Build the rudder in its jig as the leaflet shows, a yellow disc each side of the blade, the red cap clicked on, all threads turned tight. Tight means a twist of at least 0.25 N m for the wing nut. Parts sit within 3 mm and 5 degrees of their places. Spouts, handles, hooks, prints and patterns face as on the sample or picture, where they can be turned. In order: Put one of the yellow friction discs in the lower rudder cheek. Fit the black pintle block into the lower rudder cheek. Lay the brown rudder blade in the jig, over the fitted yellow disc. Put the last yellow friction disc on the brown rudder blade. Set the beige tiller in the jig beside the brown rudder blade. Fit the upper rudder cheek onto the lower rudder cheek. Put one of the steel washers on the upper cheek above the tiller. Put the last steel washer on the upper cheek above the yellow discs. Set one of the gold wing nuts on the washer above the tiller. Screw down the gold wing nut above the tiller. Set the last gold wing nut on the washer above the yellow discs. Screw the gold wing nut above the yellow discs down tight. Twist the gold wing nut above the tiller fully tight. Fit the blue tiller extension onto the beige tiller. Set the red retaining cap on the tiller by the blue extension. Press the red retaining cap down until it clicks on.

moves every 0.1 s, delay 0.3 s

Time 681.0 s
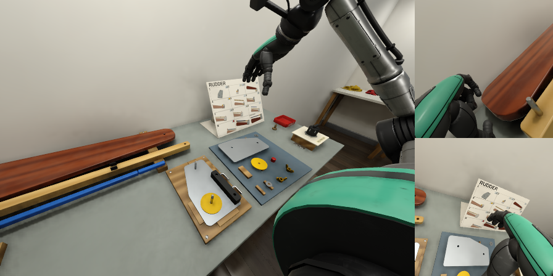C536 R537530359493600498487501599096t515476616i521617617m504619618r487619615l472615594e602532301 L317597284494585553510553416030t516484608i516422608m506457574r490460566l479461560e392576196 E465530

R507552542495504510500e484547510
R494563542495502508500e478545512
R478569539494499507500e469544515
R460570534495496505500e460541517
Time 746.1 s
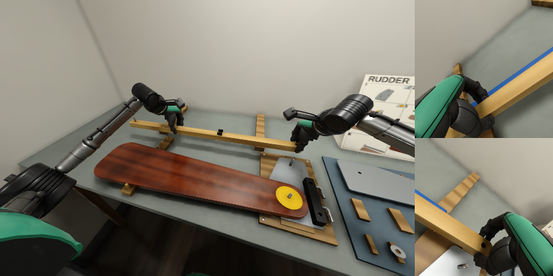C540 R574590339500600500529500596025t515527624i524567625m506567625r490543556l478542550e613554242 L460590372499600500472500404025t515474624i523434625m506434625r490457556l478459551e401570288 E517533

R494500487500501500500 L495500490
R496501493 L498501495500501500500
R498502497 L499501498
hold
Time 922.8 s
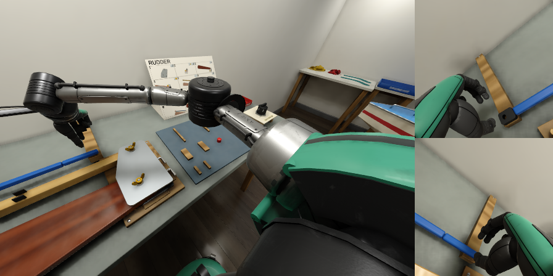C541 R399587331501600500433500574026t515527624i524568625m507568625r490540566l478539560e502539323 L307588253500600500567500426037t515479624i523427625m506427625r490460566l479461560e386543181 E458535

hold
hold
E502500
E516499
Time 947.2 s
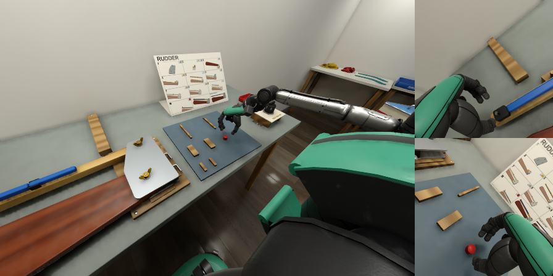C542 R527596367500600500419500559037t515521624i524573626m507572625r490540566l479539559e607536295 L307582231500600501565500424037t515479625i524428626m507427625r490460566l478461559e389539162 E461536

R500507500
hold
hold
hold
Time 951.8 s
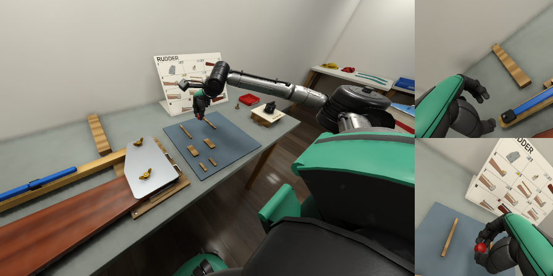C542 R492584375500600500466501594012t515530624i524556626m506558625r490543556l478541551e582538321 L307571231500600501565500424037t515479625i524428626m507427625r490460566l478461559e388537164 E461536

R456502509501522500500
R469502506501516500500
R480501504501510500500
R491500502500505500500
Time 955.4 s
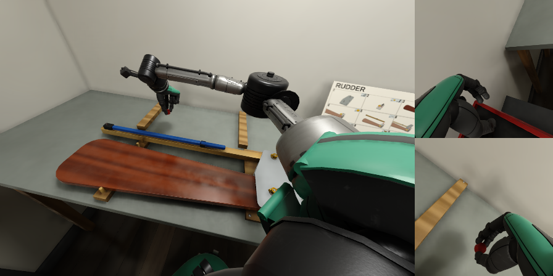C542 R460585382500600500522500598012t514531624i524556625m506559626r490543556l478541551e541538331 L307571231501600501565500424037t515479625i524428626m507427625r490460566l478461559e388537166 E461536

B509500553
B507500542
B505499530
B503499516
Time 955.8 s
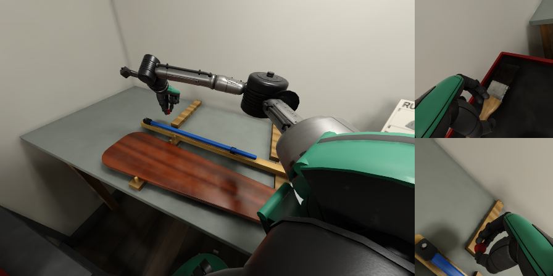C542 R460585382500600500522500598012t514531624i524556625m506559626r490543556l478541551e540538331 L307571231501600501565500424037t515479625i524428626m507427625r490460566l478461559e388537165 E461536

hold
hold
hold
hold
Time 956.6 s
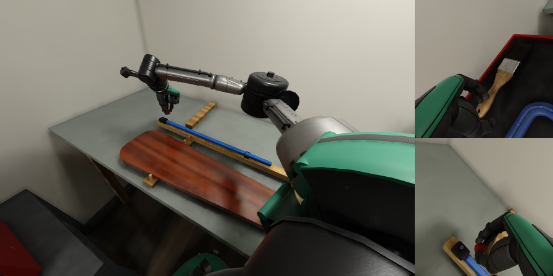C542 R460584382500600500522500598012t514531624i524556625m506559626r490543556l478541551e537538332 L307571231500600501565500424037t515479625i524428626m507427625r490460566l478461559e388537164 E461536

R499510500
hold
hold
hold
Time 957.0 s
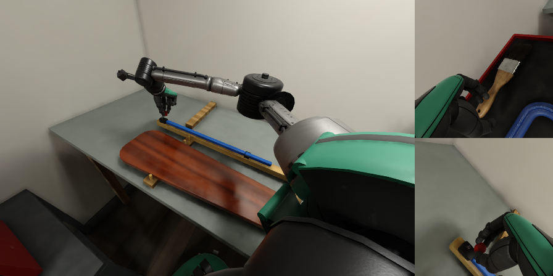C542 R457587381500600500520500598012t515531624i524556626m506558626r490543556l478541551e534539332 L307571231501600501565500424037t515479625i524428626m507427625r490460566l478461559e389537164 E461536

R499500500501500501500
R498501500502500501500
R496502500502500502500
R494503500503500503500
R494502500503500503500
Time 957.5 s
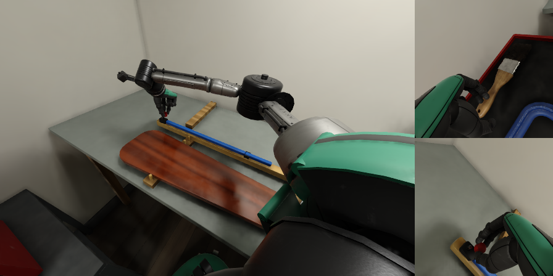C542 R456588381499600501521499598012t515531624i524556626m506558626r490543556l478541551e534539332 L307571231500600501565500424037t515479625i524428626m507427625r490460566l478461559e388537164 E461536

R495502500502500502500
R497502500
R499501500501500501500
hold
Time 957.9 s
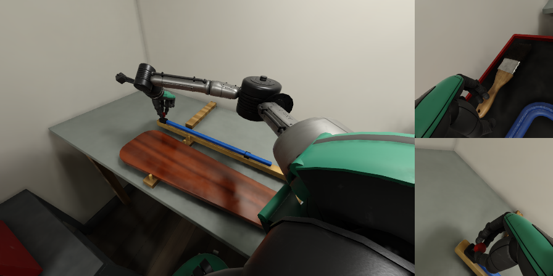C542 R454589382496600505521496598012t515531624i524556626m506558626r490543556l478541551e534540332 L307571231500600501565500424037t515479625i524428626m507427625r490460566l478461559e388537164 E461536

hold
hold
R500501500
hold
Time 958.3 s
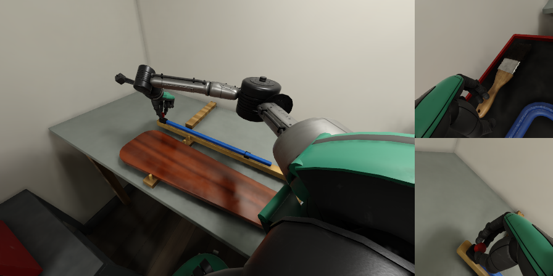C542 R453589382494600506521496598012t515531624i524556626m506558626r490543556l478541551e534541332 L307571231500600501565500424037t515479625i524428626m507427625r490460566l478461559e388537164 E461536

R500501500
R500502500
R501503500m500494498
R501504500
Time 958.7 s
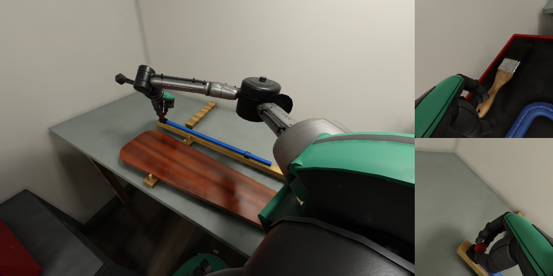C542 R453589382494600506521496598011t515531624i524556626m506558626r490543556l478541551e534541332 L307571231500600501565500424037t515479625i524428626m507427625r490460566l478461559e388537164 E461536

R501504500
R502505501
R502507501
R501508501
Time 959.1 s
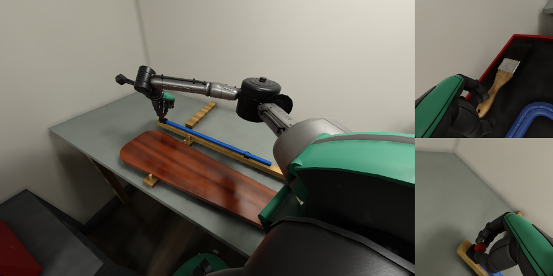C542 R453590382494600506521495598011t515531624i524556626m506558625r490543556l478541551e534541332 L307571231500600501565500424037t515479625i524428626m507427625r490460566l478461559e388537164 E461536

R501509501
R501510500
R501510500
R500510500
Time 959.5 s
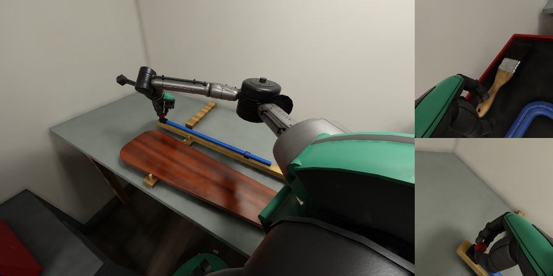C542 R453590382494600506521495598010t516531624i524556626m506557625r490543556l478541551e534541332 L307571231500600501565500424037t515479625i524428626m507427625r490460566l478461559e388537164 E461536

R500510500t500510497m500496498
hold
hold
hold
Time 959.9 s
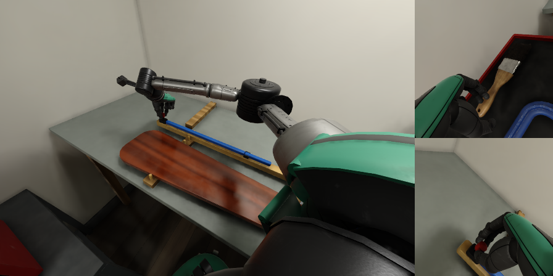C542 R453591382494600506521495598010t516532624i524556626m506557625r490543556l478541551e534542332 L307571231500600501565500424037t515479625i524428626m507427625r490460566l478461559e388537164 E461536

R500508500
R500506500
R500503500
R499500499
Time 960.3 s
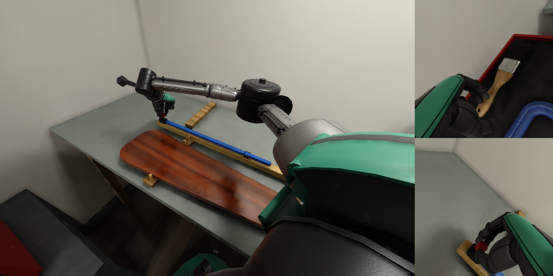C542 R453591382494600506521495598010t516532624i524557626m506558625r490543556l478541551e534542332 L307571231500600501565500424037t515479625i524428626m507427625r490460566l478461559e388537164 E461536

R499499499
R499497499
hold
Rt499509498
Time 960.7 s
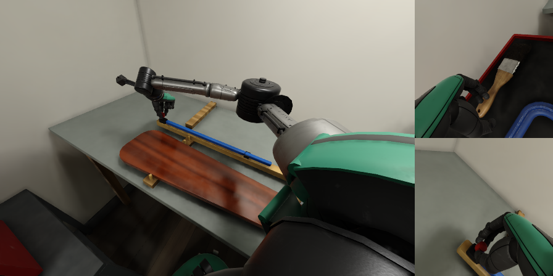C542 R453591382494600506521496598011t515532624i524556626m506558625r490543556l478541551e534542332 L307571231500600501565500424037t515479625i524428626m507427625r490460566l478461559e388537164 E461536

Rt499507498i498494498m500497498
hold
Rt501508498i499496499m500497499
hold
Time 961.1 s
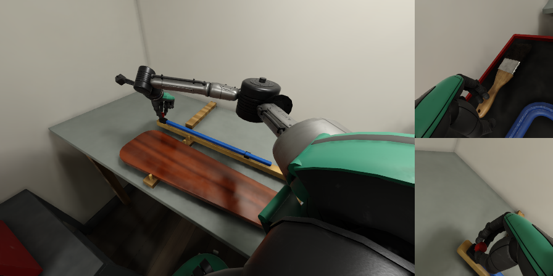C542 R453590382494600506521496598011t515531624i524556625m506558625r490543556l478541551e534541332 L307571231500600501565500424037t515479625i524428626m507427625r490460566l478461559e388537164 E461536

hold
hold
hold
R500500500
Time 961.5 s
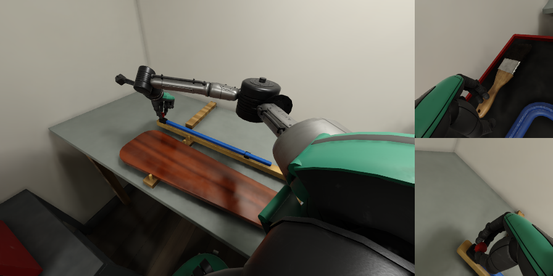C542 R453590382494600506521496598011t514530624i524556626m506558625r490543556l478541551e534541332 L307571231500600501565500424037t515479625i524428626m507427625r490460566l478461559e388537164 E461536

R500501500
hold
R500502500
R501502501
R501502501
R502503501
R502503501
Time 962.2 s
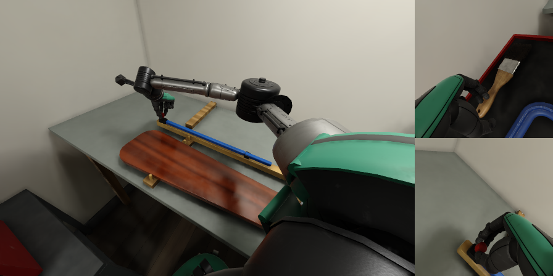C542 R453590382494600506521496598011t514531624i524556626m506558625r490543556l478541551e534542332 L307571231500600501565500424037t515479625i524428626m507427625r490460566l478461559e388537164 E461536

R502503501
R501504501t501510498i498494498
R501504500t501511497m500496499
R500504500t501512496m500496498
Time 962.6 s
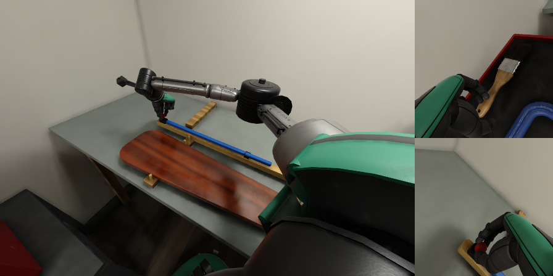C542 R453592382494600506521496598011t515530624i524556626m506558625r490543556l478541551e534542332 L307571231501600501565500424037t515479625i524428626m507427625r490460566l478461559e388537164 E461536

hold
R501503500t501512497
Rm500497499
hold
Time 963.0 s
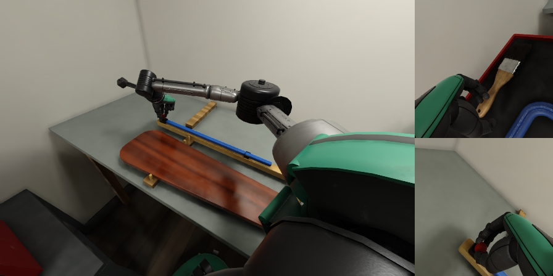C542 R453593382494600506521495598011t515530624i524556626m506557625r490543556l478541551e534543332 L307571231501600501565500424037t515479625i524428626m507427625r490460566l478461559e389537164 E461536

hold
Rt500509497i499495498m500498499
Rt500503500i500498500m500499500
Rt500499500i500501500m500501500
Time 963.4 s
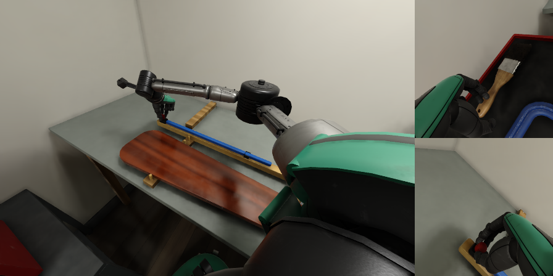C542 R453593382494600506521495598011t515530624i524556626m507557624r490543556l478541551e534543332 L307571231500600501565500424037t515479625i524428626m507427625r490460566l478461559e388537164 E461536

Rt500499500i500502500
Rt500499500i499502500m500503500
Rt500498500i500503500m500503500
Rt500494500i500507500m500507501r500499501l500499501
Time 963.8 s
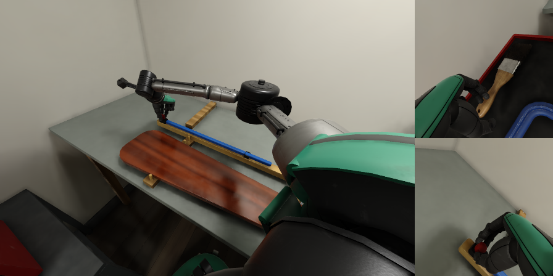C542 R453593382494600506521495598013t515529625i524556626m507557624r490543556l478541551e534543332 L307571231500600501565500424037t515479625i524428626m507427625r490460566l478461559e388537164 E461536

Rt500491500i500512499m500509501r500499502l500499504
Rt500495500i500515499r500498506l500499503
Rt500500499i500507500m500505500r500499504l501499505
Rt500503500i500501500l501499504
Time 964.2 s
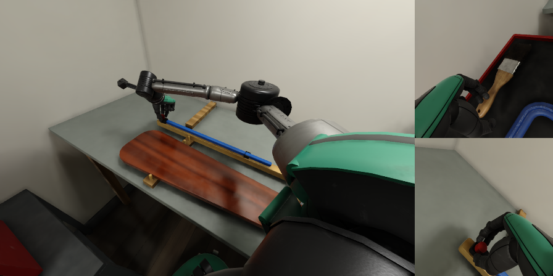C542 R453593382494600506521496598023t515525625i524562626m507563625r490542556l478541552e534543332 L307571231500600501565500424037t515479625i524428626m507427625r490460566l478461559e388537164 E461536

Rr500500502l501499504
Ri500498500
Rr500500502
R500498500r500500502l500500501
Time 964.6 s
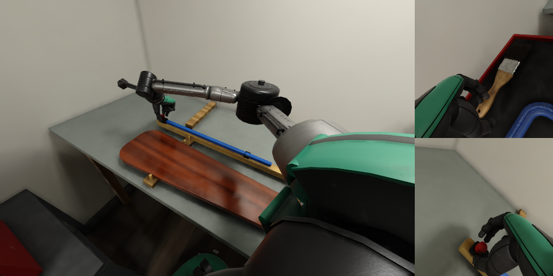C542 R453594382494600506521496598033t515523624i524572625m507569625r490541561l478540557e534543332 L307571231500600501565500424037t515479625i524428626m507427625r490460566l478461559e388537164 E461536

R500495500499500499500r500500502e498494500
R499491500498500498500r500500502
R499488500498500497500r500500502
R499488500497500497500
R500490500497500497500
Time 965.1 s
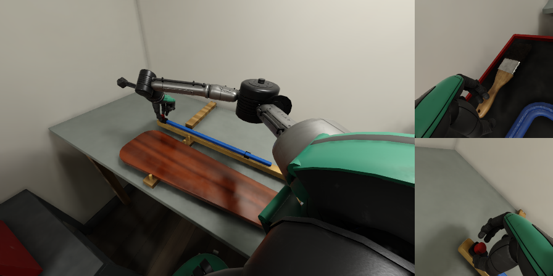C542 R453592382495600505521496598031t515524624i524570625m507570625r490541564l478539559e534542332 L307571231500600501565500424037t515479625i524428626m507427625r490460566l478461559e388537164 E461536

R500493500498500498500
R500496500
hold
hold
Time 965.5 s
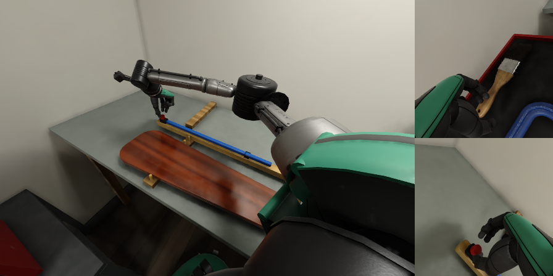C542 R453588382500600501521499598031t515524625i524570625m507570625r490541566l478539560e531539331 L307571231500600501565500424037t515479625i524428626m507427625r490460566l478461559e388537164 E461536

hold
R501500502
R502500504
R503500507
R504501510
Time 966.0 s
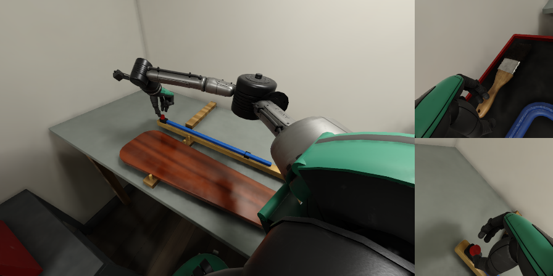C542 R453587382500600500521500598031t515524625i524570625m507570625r490541566l478539560e530539331 L307571231500600501565500424037t515479625i524428626m507427625r490460566l478461559e388537164 E461536

R504502510
R503502508
R501503505
R501505503
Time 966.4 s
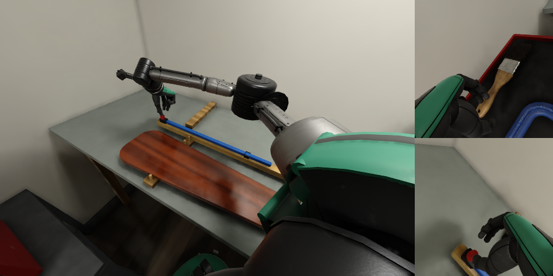C542 R454587385500600500521500598031t515524625i524570625m507570625r490541566l478539560e530539331 L307571231500600501565500424037t515479625i524428626m507427625r490460566l478461559e388537164 E461536

R502507502
R502509501t500504499
R501509502
R501509502t501507499
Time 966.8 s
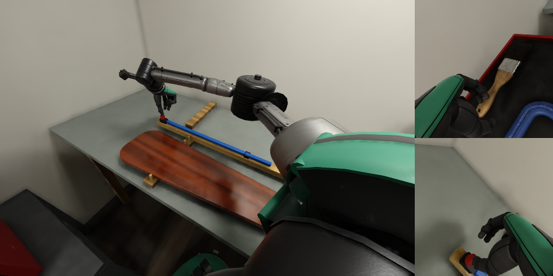C542 R455588388500600500520500598033t515521625i524570625m507570625r490541566l478539560e530540332 L307571231500600501565500424037t515479625i524428626m507427625r490460566l478461559e388537164 E461536

Rt502508499
Rt502509499
hold
Rt502510500
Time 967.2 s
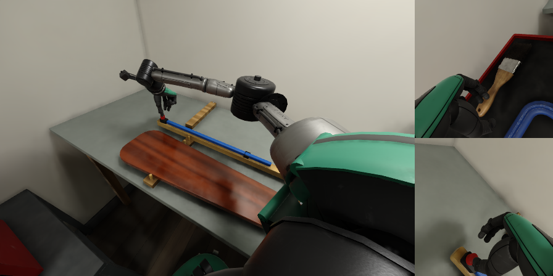C542 R454589388499600500520500598035t514520624i524570625m507570625r490541566l478539560e530540332 L307571231500600501565500424037t515479625i524428626m507427625r490460566l478461559e388537164 E461536

hold
Rt502511499
Rt503511499
hold
Rt503511498
R502510504t503512498
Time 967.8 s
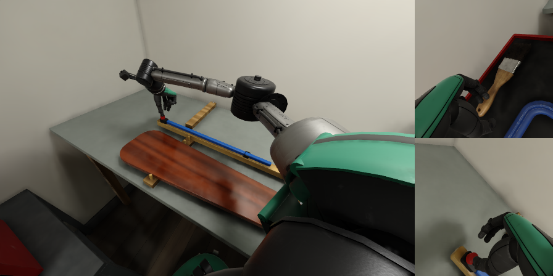C542 R454589388499600500520501598033t514521625i524570625m507570625r490541566l478539560e530540332 L307571231500600501565500424037t515479625i524428626m507427625r490460566l478461559e388537164 E461536

hold
R502511504t504513498
R502512505
R502514505
R503516506t504514497
R503517507
R503518507t505515497
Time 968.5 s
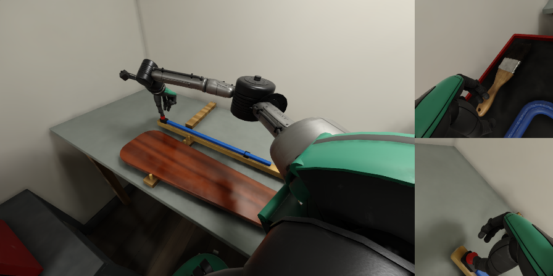C542 R454589388499600499520501598033t514522625i524570625m507570625r490541566l478539560e530540332 L307571231500600501565500424037t515479625i524428626m507427625r490460566l478461559e388537165 E461536

R503518506t505517497
R503519506
Rt506518497
Rt506519497
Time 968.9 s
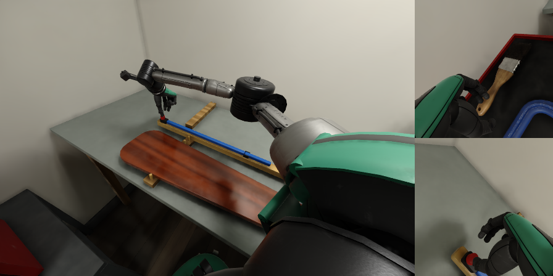C542 R454589389498600499520501598034t514520624i524570625m507570625r490541566l478539560e529541333 L307571231500600501565501424037t515479625i524428626m507427625r490460566l478461559e388537165 E461536

hold
Rt507520496
hold
R503518507t507521496
R503517507
R502514506t508522496
R502511505501501499500
R502508504t508522496
R501504504
R501501503502500499500
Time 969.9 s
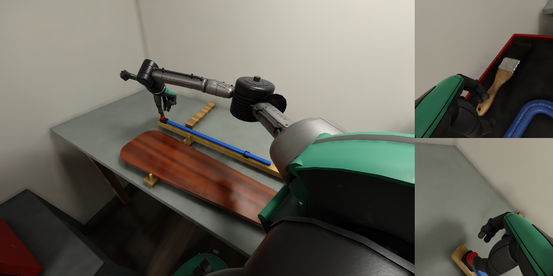C542 R454589388499600498520502598032t514522625i524570625m507570625r490541566l478539560e529541332 L307571231500600501565501424037t515479625i524428626m507427625r490460566l478461559e388537165 E461536

R500498502t507519495
R500497500502501499500t506516495
R498497495t498493501e499495500
R497497490t494484504
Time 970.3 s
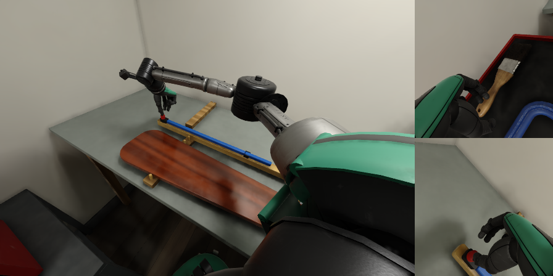C542 R454588387499600498519502598027t516527625i524570625m507570625r490541566l478539560e530540332 L307571231500600501565500424037t515479625i524428626m507427625r490460566l478461559e388537164 E461536

R497497489501500499500t494484503
R497499491
R498500494t499496500
R499501497
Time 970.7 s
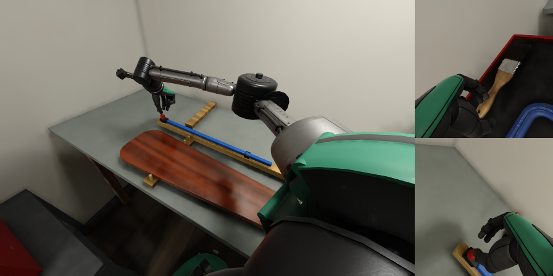C542 R454587384500600500520500598024t517531624i524570625m507570625r490541566l478539560e531539331 L307570231500600501565500424037t515479625i524428626m507427625r490460566l478461559e388537164 E461536

hold
hold
R501502500
R501505500
R501508501
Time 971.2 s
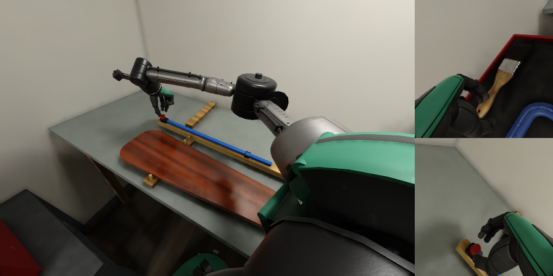C542 R453587382500600500520500598030t515525624i524570625m507570625r490541566l478539560e530539331 L307571231500600501565500424037t515479625i524428626m507427625r490460566l478461559e388537163 E461536

R501510501
R501511500
R501510500
R501507500
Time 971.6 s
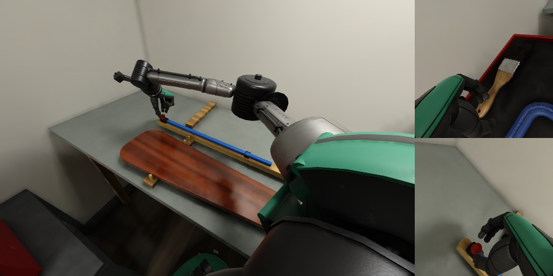C542 R453589382500600500520500598030t515525624i524570625m507570625r490541566l478539560e530540331 L307571231500600501565500424037t515479625i524428626m507427625r490460566l478461559e388537164 E461536

R500504500
R500502500
hold
hold
